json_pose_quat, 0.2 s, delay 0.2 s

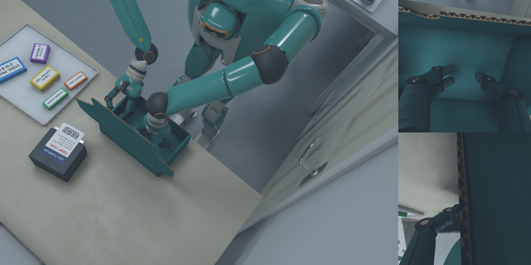R 567 -67 884, 73 7 -68, -8 100 2, 4, tips 0 -12 145, 12 10 143, -12 9 146. L 543 88 884, 0 -1 -100, -7 100 -1, 34, tips 0 26 145, 12 -25 146, -12 -25 146. Base. Camera 936 355 1963, -43 -14 -89, -61 77 17
{"right": {"position": [0.567, -0.067, 0.884], "rotation": [0.399, -0.034, 0.916, 0.026], "gripper": 0.004, "thumb": [0.000, -0.012, 0.145], "index": [0.012, 0.010, 0.143], "middle": [-0.012, 0.009, 0.146]}, "left": {"position": [0.543, 0.088, 0.884], "rotation": [0.002, -0.033, 0.999, -0.004], "gripper": 0.034, "thumb": [0.000, 0.026, 0.145], "index": [0.012, -0.025, 0.146], "middle": [-0.012, -0.025, 0.146]}, "base": [0.000, 0.000, 0.000]}

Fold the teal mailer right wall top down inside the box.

{"right": {"position": [0.566, -0.068, 0.884], "gripper": 0.000, "thumb": [0.000, 0.006, 0.136], "index": [0.012, -0.001, 0.138], "middle": [-0.012, -0.010, 0.136]}, "left": {"position": [0.543, 0.088, 0.883]}}
